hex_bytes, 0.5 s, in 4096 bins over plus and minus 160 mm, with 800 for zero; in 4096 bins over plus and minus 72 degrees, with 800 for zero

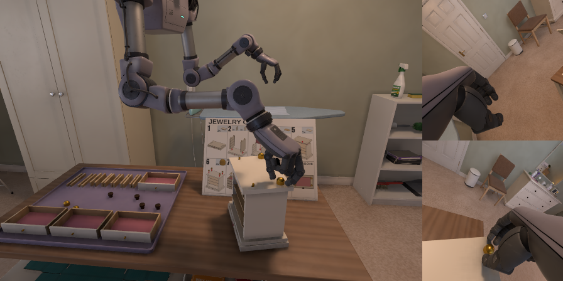R 170 296 528, -1 100 -1, 84 1 -54, 26, tips 15 27 124, 22 67 125, 5 67 125, -11 40 66, -27 37 59. L 296 138 1222, 12 99 4, -95 10 30, 25, tips 15 -27 124, 22 -67 125, 5 -66 125, -13 -67 122, -32 -68 110. Base. Camera 1329, -1 35 94, 100 2 0

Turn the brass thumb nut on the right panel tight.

7F67EA8018027FB1BDBBC800800800800800800800800800800800800800800800800800800800800800BDC800800800800800800800800800800800800800800800800800800
